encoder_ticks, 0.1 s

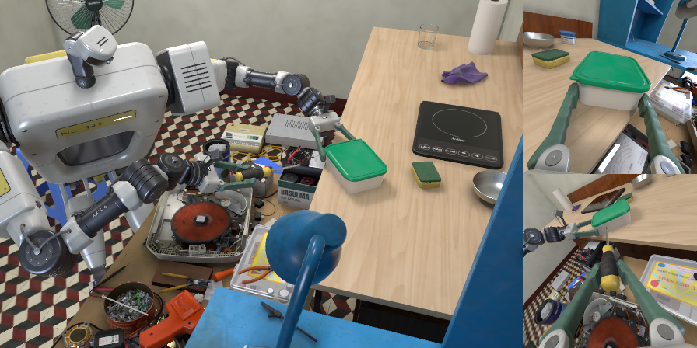R joints 95 -8 -70 103 -47 -27 -86, 377 338 96, -2 91 -42, 96 -10 -27, 28. L joints -27 32 69 108 -37 30 -128, 341 696 33, 97 -13 -22, -14 -99 0, 115. Torso joints 340. Camera 1375 -150 988, -69 37 -62, 47 88 0
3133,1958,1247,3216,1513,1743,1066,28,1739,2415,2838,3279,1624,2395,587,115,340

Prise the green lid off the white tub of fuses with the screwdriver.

3139,1943,1203,3237,1539,1685,1002,0,1761,2366,2824,3361,1647,2308,612,113,341
